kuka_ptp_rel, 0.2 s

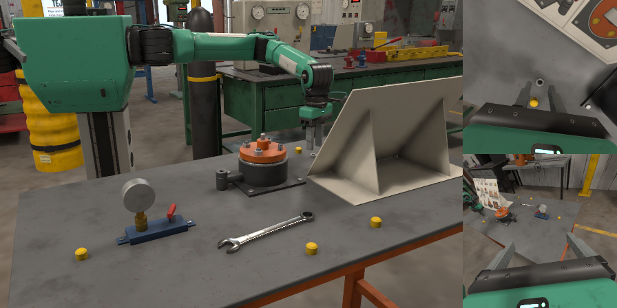R joints 68 48 -39 141 -103 73 34, 444 -81 336, 47 70 -53, 82 -58 -4, 110. L joints 99 110 -107 99 -95 82 29, 309 724 44, 0 0 -100, 64 -77 0, 36. Torso joints 650. Base. Camera 1394 374 426, -94 8 -35, 9 100 -2

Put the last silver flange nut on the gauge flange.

R: PTP_REL {A1 -0.02, A2 0.05, A3 0.03, A4 0.02, A5 0.03, A6 -0.02, A7 -0.01}
L: PTP_REL {A1 -0.90, A2 -0.57, A3 -2.02, A4 -0.53, A5 0.01, A6 -2.90, A7 0.15}
